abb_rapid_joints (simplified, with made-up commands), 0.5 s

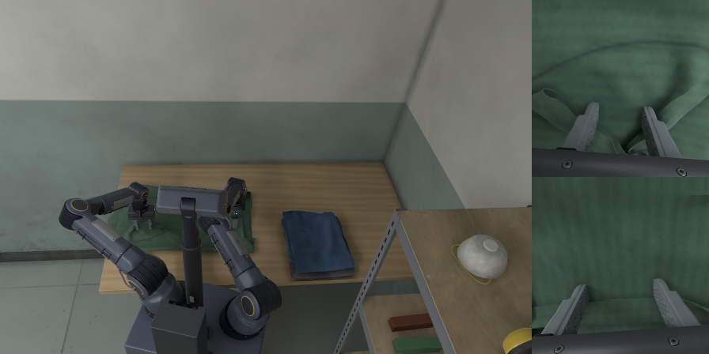R joints -47 91 -70 57 59 70 68, 588 20 18, 0 0 -100, 95 32 0, 70. L joints 66 54 59 98 106 -67 -140, 439 403 21, -1 0 -100, -32 95 0, 46. Torso joints 519. Base. Camera -716 -264 1603, 71 9 -70, 20 -98 8
T_ROB_R: MoveAbsJ [-46.6,91.5,-70.3,57.2,59.4,70.5,68.5], v10, fine, tool0;
T_ROB_R: g_MoveTo 70.3;
T_ROB_L: MoveAbsJ [65.9,54.0,59.0,97.7,105.7,-66.5,-140.2], v10, fine, tool0;
T_ROB_L: g_MoveTo 46.1;
Set_torso [519.2];
Set_base [0.0,0.0,0.0];

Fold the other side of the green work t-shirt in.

T_ROB_R: MoveAbsJ [-43.1,90.6,-71.4,57.2,59.5,70.6,64.6], v80, fine, tool0;
T_ROB_L: MoveAbsJ [65.5,54.1,58.9,96.9,105.6,-66.7,-140.4], v10, fine, tool0;
T_ROB_L: g_MoveTo 100.3;
Set_torso [518.0];
